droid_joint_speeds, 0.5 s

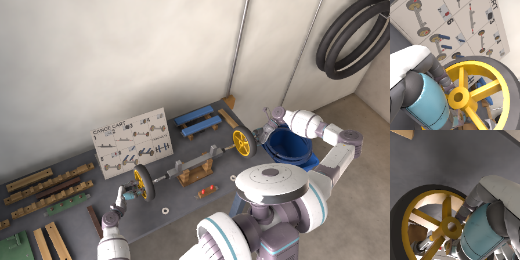R joints 89 76 -89 87 142 -77 91, 595 -395 120, 0 100 0, -26 0 -97, 14, tips 22 35 152, 23 82 155, 9 56 78. L joints 20 52 -11 102 131 -38 17, 628 264 105, 0 -100 2, -97 1 26, 14, tips 21 -34 153, 24 -81 155, 9 -56 79. Torso joints 480. Base. Camera -267 619 1758, 51 -37 -77, -51 -86 8

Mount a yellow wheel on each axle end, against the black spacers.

[-0.01, -0.03, 0.01, 0.06, -0.04, 0.09, 0.08, 1.00, 0.002, -0.002, 0.001, 0.000, 0.000, 0.000, 0.000, 0.000, 0.000, -0.11, -0.06, 0.06, 0.06, 0.03, 0.06, -0.03, 1.00, 0.000, 0.000, 0.000, 0.000, 0.000, 0.000, 0.000, 0.000, 0.000, 0.000, 0.000, 0.000, 0.000]
